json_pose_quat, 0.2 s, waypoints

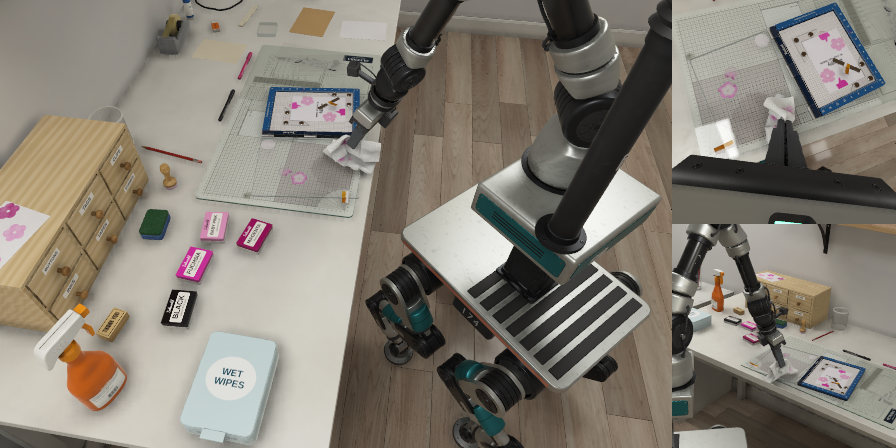R 414 228 69, 37 13 -92, 32 -95 0, 2. Camera -300 795 900, 50 -36 -79, -58 -81 0
{"arm": {"position": [0.414, 0.228, 0.069], "rotation": [0.032, -0.967, -0.159, -0.198], "gripper": 0.002}}

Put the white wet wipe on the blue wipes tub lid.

{"arm": {"position": [0.399, 0.252, 0.139], "rotation": [0.037, -0.963, -0.180, -0.197], "gripper": 0.001}}
